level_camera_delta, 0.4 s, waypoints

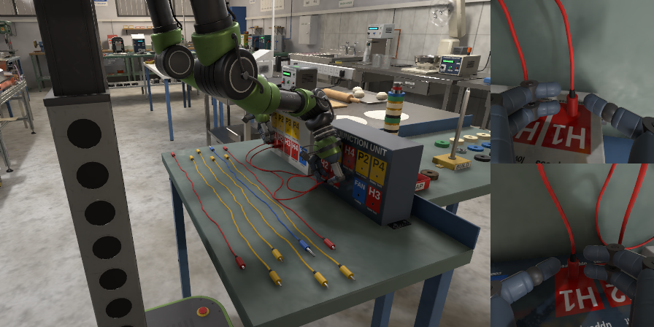R 239 429 917, 9 98 20, -45 -14 88, 24, tips 0 -21 130, 12 20 130, -12 20 131. L 83 429 1294, 20 98 -9, -27 14 95, 24, tips 0 21 130, 12 -20 131, -12 -20 131. Base. Camera 1280, 0 37 93, 100 1 0

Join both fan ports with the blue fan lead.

R448472437497552501499t500499500i500500500m500501500 L426472492502447502501t500500500i500500500m500499500 B500500500
